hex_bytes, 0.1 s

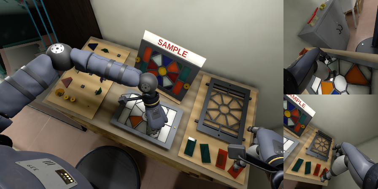R 278 459 47, 0 100 0, 54 0 84, 72, tips 15 -12 123, 15 106 124, 6 44 74, -10 40 66, -21 39 60. L 25 660 154, -4 100 -2, -37 0 93, 21, tips 15 -22 125, 16 -69 126, 6 -45 62, -10 -43 56, -22 -42 51. Base. Camera 708, -2 91 42, 100 3 0

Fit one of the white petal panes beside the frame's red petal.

80080080080080080040E80080080080080080080080080080080080080080080080880881B800800800F1F800800800800800800800800800800800800800800800800800800
